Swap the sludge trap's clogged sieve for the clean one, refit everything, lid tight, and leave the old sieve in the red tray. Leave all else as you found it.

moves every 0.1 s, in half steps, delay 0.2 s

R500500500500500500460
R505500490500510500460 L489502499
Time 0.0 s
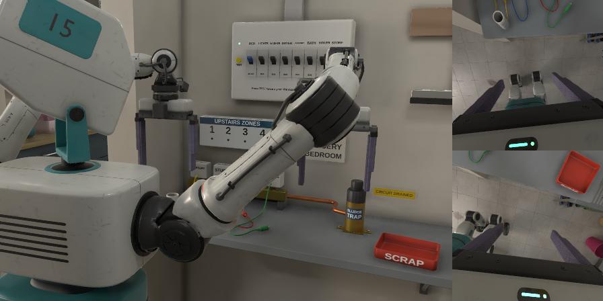C512 R562567469500600500596500472128e538518400 L464567509500600500596500472128e391514501

R512500477500526500460 L472502501
R520500453500550500500 L452504499
R530502431500574500460 L435506498
R537504420500588500477e482510449 L428506499e426494506
R537504418499592498500e482510452 L426506498e426496503
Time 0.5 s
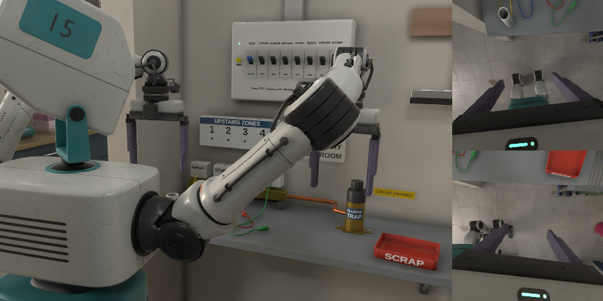C512 R565567461500600500584500446094e536518396 L457568509500600500596500472128e384513503

R538504416497592500500e475502459 L425506499e428500502
R538502416497592500500e480508462 L425506499e428504502
R538502416499592498500e483510465 L425508499e429508501
R540504418500592500500e479504470 L428508499e431512497
R538502416498592501500e485510473 L426506500e431514494
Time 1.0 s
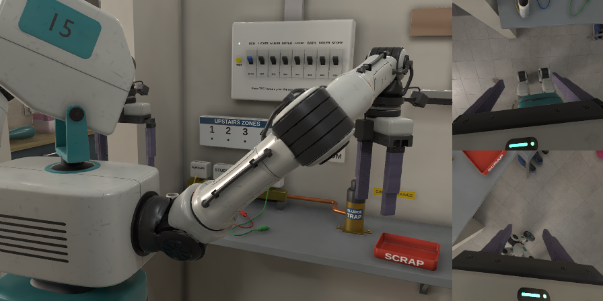C512 R576568439500600500512500401082e531521383 L436570509501600500596499472128e363513504

R537502418497592500500e487506479 L425506499e431518494
R538504419497590500500e483496486 L425506499e432520492
R538502419499590498500e481490493 L426506500e434522488
R532502430499576498500e486492499 L436506500
R525502449499556498500e491494502 L448506498
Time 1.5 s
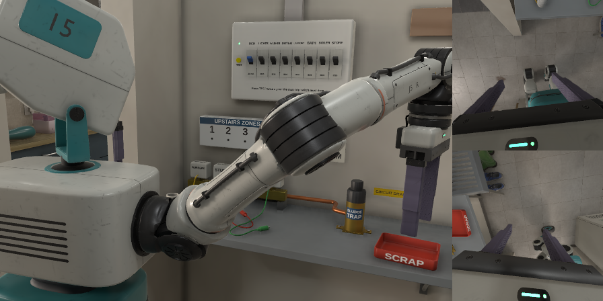C512 R586569416499600500431500427082e527523376 L415572509501600500596499472128e343517502

R515502474499532498500 L467504499
R505500490
hold
hold
L500500500
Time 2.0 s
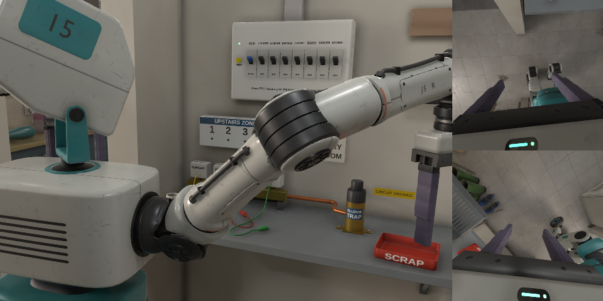C512 R591569406500600500410500457082e524521376 L406573509500600500596500472128e333522500

R500500500500500500500 B504500504
R500500500 B514500513
B527501524
R501500507 B540501536
B550502545
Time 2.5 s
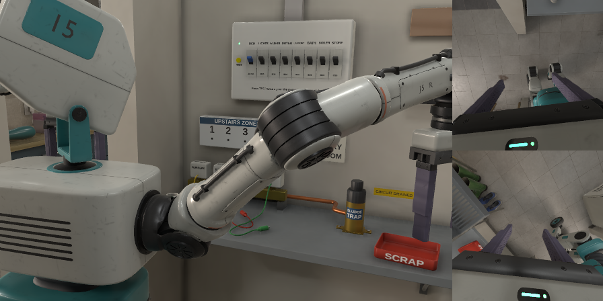C512 R592569414500600501411500455082e526521380 L405573511500600500597500474128e332522501

R500500506 B557503551
L498500501 B561503555
B561503556
B558503553
B552502547
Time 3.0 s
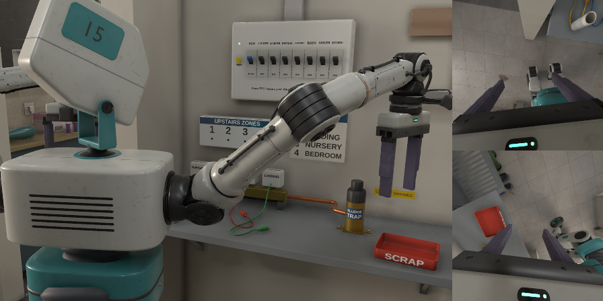C512 R597569475500600500421500439082e538521426 L395573536500600500600500493128e326522511

B543502539
B531501529
R500500494 B518501518
R502500493
hold
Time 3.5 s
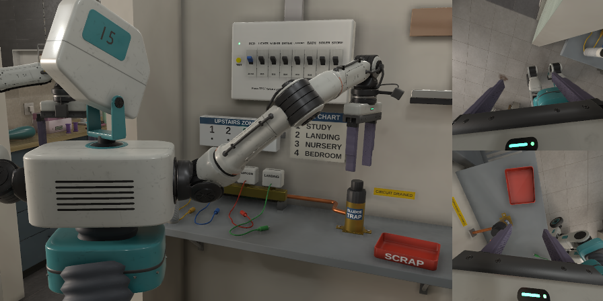C512 R592569526500600499432500427082e541521473 L383573554500600500600500508128e318522520

L502500499
hold
hold
hold
R505506512500516500500e512512505
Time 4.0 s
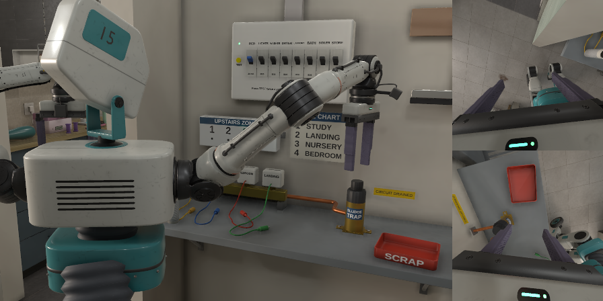C512 R592569525500600500431500427082e541521473 L383573554500600500600500508128e318522519

R510512526500536500500e520512517
R517522544500560500500
R520528557500578500500
R524532564500588500500
R525532566500590500500
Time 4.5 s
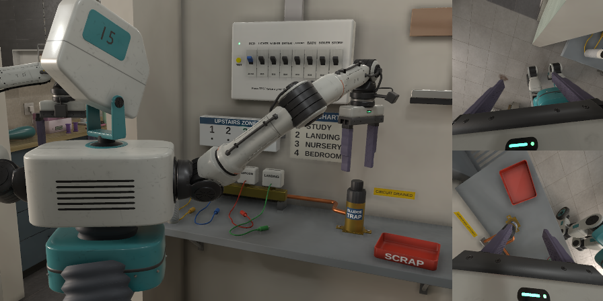C512 R595574534500600500408500462082e545522480 L383573554500600500600500508128e318522520

R524532564500590500500
R523530563502586499500e504496568
R518522551502568499500
R512514532502546499500
R507508515502524499500
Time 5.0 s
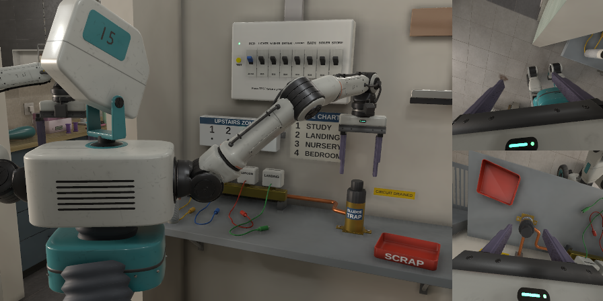C512 R602582550499600499408500539082e547521499 L383573554500600500600500508128e318522519

R501502504
hold
hold
hold
hold
